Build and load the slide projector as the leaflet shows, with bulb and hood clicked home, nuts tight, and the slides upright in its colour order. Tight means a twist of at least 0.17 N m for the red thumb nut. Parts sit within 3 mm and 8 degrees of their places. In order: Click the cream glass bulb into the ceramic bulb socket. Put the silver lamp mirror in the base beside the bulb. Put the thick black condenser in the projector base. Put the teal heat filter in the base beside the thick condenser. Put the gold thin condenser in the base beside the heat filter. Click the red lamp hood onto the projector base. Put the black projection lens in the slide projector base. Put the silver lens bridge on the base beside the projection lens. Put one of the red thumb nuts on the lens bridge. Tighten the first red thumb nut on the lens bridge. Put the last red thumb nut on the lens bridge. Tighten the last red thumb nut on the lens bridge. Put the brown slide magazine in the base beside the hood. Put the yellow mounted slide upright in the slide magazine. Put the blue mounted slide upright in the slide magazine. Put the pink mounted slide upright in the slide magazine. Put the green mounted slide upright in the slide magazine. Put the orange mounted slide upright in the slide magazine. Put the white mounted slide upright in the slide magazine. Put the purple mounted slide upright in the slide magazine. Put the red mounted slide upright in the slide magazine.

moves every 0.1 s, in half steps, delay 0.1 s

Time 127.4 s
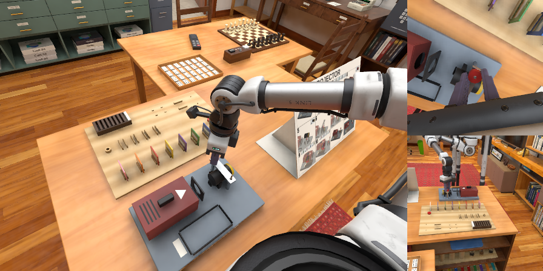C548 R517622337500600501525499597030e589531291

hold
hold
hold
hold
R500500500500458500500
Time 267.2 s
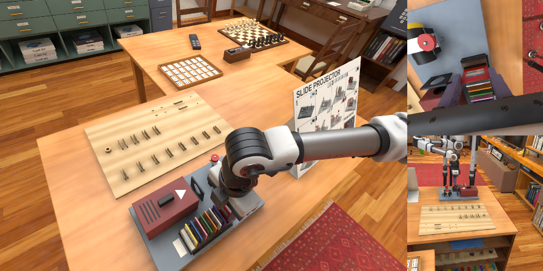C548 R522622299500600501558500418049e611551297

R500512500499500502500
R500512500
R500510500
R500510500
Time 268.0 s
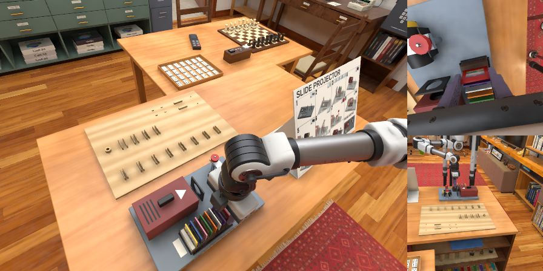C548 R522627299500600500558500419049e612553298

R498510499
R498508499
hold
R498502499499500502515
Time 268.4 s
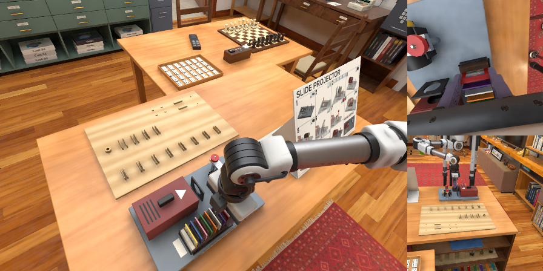C548 R522629299500600500558500419049e611554298

R498502499499500502511
hold
hold
hold
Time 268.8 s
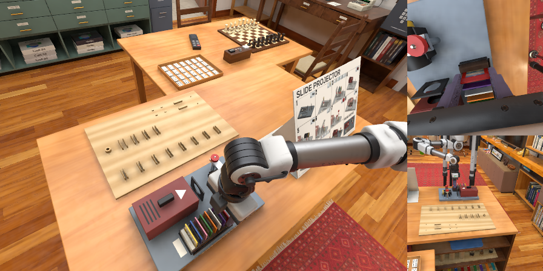C548 R522629299499600500558500419056e612554298

hold
hold
hold
R500484500
R502468501
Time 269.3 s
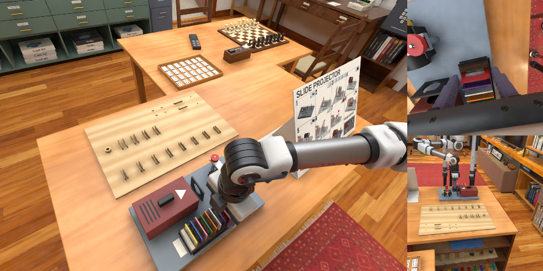C548 R522629299499600500558501419060e612555297

R506450501e509480491
R512436504e516474486
R527424509e527462474
R541420512e540460462
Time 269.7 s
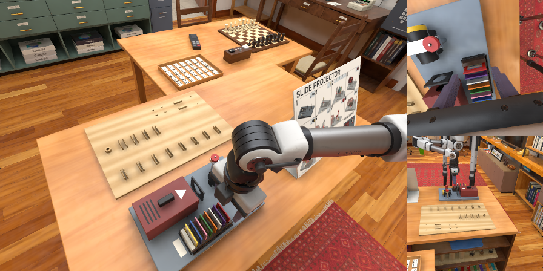C548 R523616300499600500558501419060e614550296

R550430512e545472456
R551440515
R546452515
R537464510
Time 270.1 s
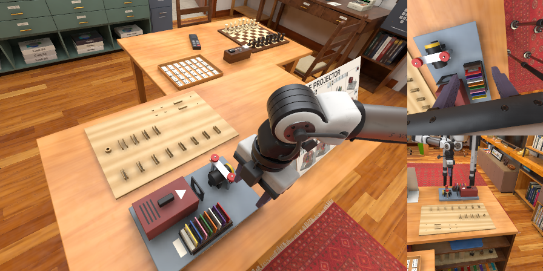C548 R534602303498600500558501419060e623543286

R528480508
R520492506
hold
R504500502
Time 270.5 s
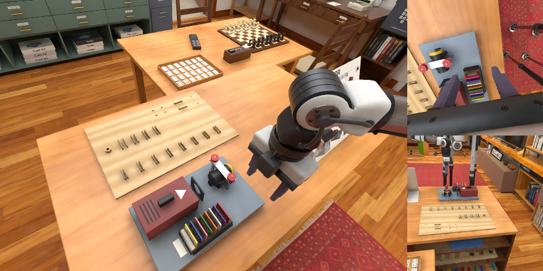C548 R539598304498600500559501419060e628542281

hold
hold
hold
hold
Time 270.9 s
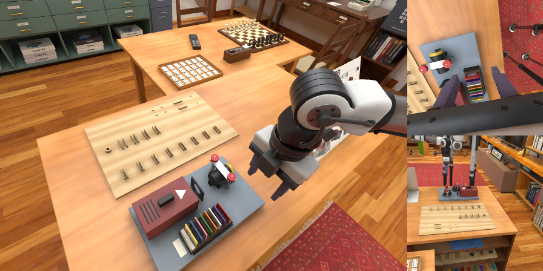C548 R540598304499600500558501419060e628542280

hold
hold
hold
hold
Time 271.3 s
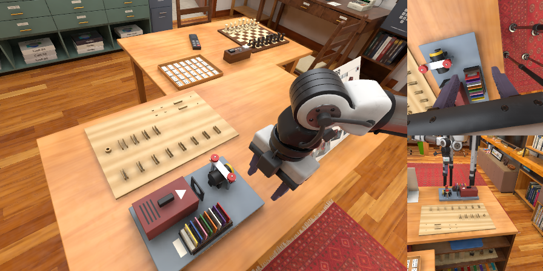C548 R540598304499600500558501419060e628542280

done
